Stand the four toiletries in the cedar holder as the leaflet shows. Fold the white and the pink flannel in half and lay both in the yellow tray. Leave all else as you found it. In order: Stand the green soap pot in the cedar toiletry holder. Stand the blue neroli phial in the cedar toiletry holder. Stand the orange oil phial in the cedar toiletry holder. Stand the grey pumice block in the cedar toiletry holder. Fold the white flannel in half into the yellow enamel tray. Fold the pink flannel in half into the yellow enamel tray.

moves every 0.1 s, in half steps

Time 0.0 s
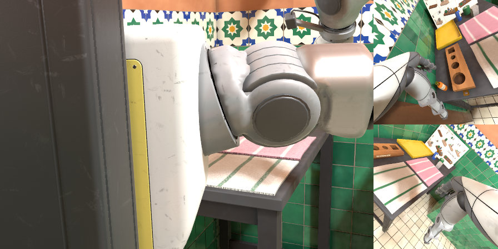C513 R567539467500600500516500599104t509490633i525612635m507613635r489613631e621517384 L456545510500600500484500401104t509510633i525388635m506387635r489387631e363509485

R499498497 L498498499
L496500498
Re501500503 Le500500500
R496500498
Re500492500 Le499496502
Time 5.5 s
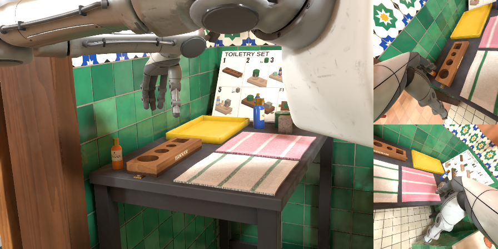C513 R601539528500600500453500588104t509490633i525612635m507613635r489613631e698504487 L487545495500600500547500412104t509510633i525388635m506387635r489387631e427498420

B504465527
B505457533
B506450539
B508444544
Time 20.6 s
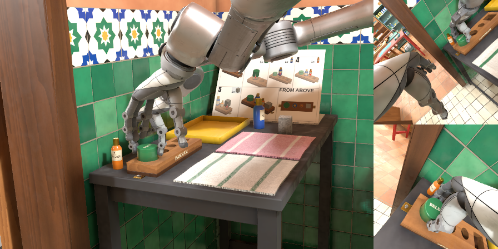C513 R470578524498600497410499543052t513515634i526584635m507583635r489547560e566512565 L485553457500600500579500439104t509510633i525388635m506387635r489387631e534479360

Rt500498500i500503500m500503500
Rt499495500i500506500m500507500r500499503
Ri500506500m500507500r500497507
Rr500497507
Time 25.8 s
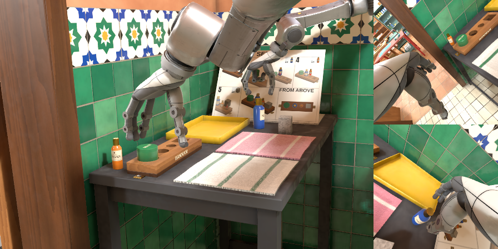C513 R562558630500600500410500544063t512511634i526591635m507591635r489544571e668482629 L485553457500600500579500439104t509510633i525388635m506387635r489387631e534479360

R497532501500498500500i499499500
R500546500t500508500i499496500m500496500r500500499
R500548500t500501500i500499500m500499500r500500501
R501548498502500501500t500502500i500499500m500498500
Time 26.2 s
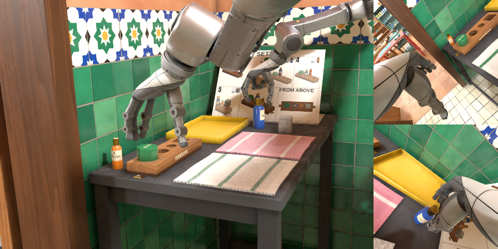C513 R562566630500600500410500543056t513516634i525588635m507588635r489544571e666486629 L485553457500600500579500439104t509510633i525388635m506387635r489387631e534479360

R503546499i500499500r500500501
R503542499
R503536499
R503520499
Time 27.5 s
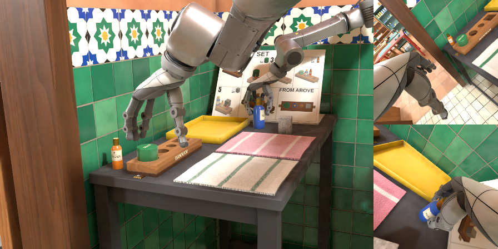C513 R562576630500600500410500544041t514522634i525579635m507579635r489544572e665492630 L485553457500600500579500439104t509510633i525388635m506387635r489387631e534479360

Rt501504500i500495500m500495500
Rt501504500i500495500m500495500
Rt501504500i500495500m500495500
Ri500498499m500498499
Rt501514497i499494498m500495498r500500497
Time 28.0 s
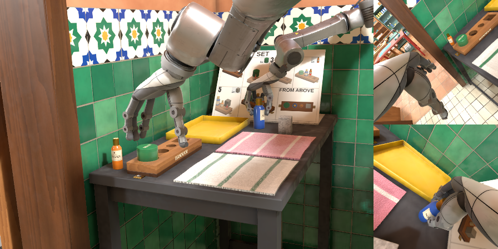C513 R562576630500600500410500544035t514523634i526574636m507574636r489544572e665492630 L485553457500600500579500439104t509510633i525388635m506387635r489387631e534479360

Rt502523494i499490497m500491496
R501494498t502526493i499488497m499489496r500500497
R499474497t502526493i498486497m499487496r500500497
R496454491t502525493r500500497
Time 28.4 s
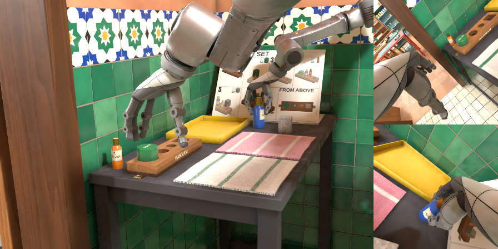C513 R562575630500600500410500544032t515526634i526574635m506574635r489544568e665491630 L485553457500600500579500439104t509510633i525388635m506387635r489387631e534479360

R474448467t502525493r500500497
R451454442t502525492r500500497
R434462426t502526492r500501497
R428468421t502525492i499487496r500501497
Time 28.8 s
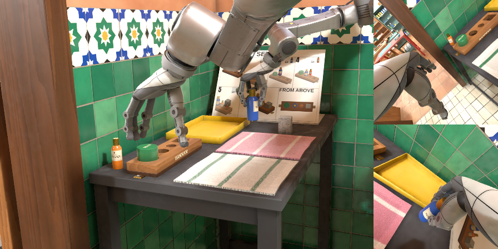C513 R553566621500600500410500544032t514526634i525574636m506574635r489544564e658491630 L485553457500600500579500439104t509510633i525388635m506387635r489387631e534479360

R427474418t502525492r500501497
R427476418t502525493r500501498
R430480417t502525493r500501499e403520487
R430484417t502525493r500502499e400520481
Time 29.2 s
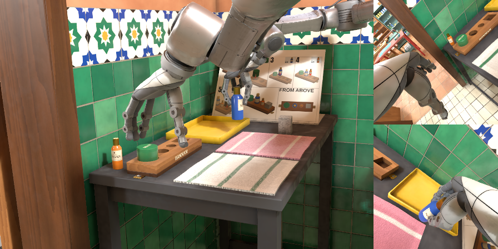C513 R538562604500600500410500544032t514525634i526574635m506574635r489545561e640496629 L485553457500600500579500439104t509510633i525388635m506387635r489387631e534479360

R427490418t502526493e398520475
R427492418t502526493
R427494418t502526493
R428496416t502526493
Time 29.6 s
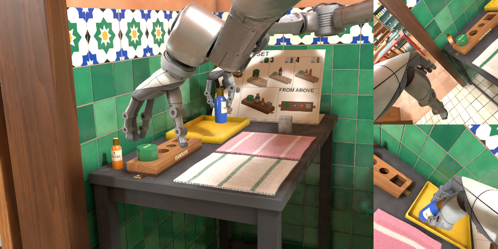C513 R523560588500600500410500544032t514525634i526574635m506574635r489547560e620499623 L485553457500600500579500439104t509510633i525388635m506387635r489387631e534479360

R428498416t502526493
R428498416t502526492
R427498418t502526492
R429498419t501526492
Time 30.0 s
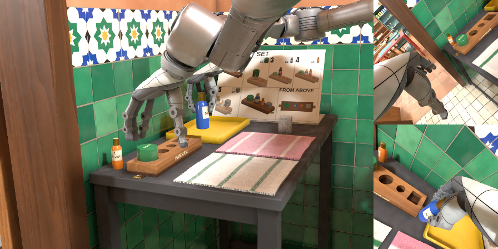C513 R507561570501600500410500544032t514525634i526574635m506574635r489547560e600502612 L485553457500600500579500439104t509510633i525388635m506387635r489387631e534479360

R429498419t501526492
R429496419t501525492
R429496419t501525492e423512418
R431498420t501525493
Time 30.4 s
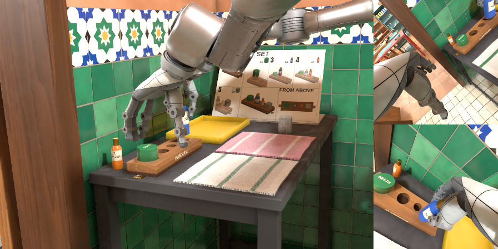C513 R494561556501600500410501544032t514526634i526574635m506574635r489547560e583503597 L485553457500600500579500439104t509510633i525388635m506387635r489387631e534479360

R433500424t501525493
R439504431t501525493
R460516455t501525493
R483528480t501525493
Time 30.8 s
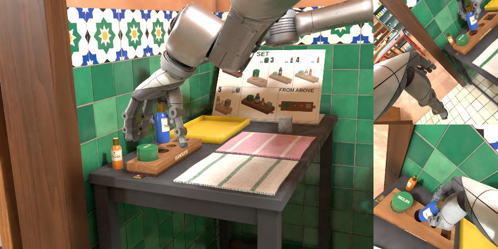C513 R479563540501600500410501544032t514525634i526574635m506574635r489547560e572504582 L485553456500600500579500439104t509510633i525388635m506387635r489387631e534479360

R498522499t501525493
Rt501526493
Rt501526493
Rt501526493
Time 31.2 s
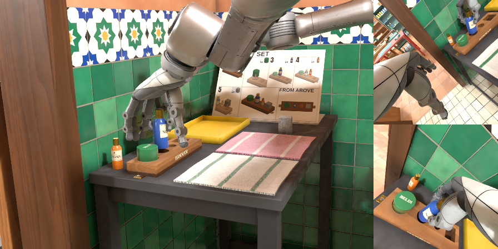C513 R478566540500600500410500544032t514525634i526574635m506574635r489547560e572506581 L485553457500600500579500439104t509510633i525388635m506387635r489387631e534479360

Rt501526492
Rt501526492
R505498503t501526492
R504496504t501525492
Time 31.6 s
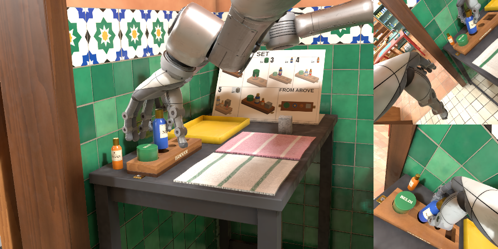C513 R478566539500600500410500544032t514525634i526574635m506574635r489547560e572506581 L485553457500600500579500439104t509510633i525388635m506387635r489387631e534479360

Rt501525492
R504496502t501525493
Rt501525493
Rt501525493
R502500501t501525493
R503506499t501525493
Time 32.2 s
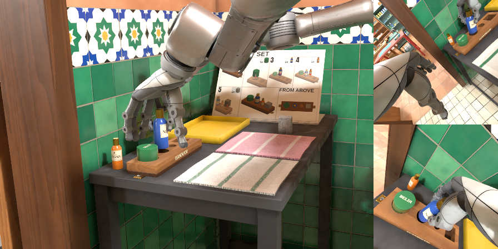C513 R479566540500600500410500544032t514525634i526574635m506574635r489547560e572506581 L485553457500600500579500439104t509510633i525388635m506387635r489387631e534479360

R503510499t501525493
R504512500t501526493
R504514502t501526493
R502518501t501526493
